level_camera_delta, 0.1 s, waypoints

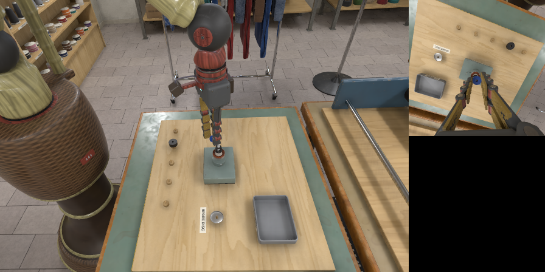R -2 470 473, 0 100 0, -36 0 93, 21. Camera 623, -4 71 71, 100 6 0

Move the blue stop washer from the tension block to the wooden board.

R460504507500514500494
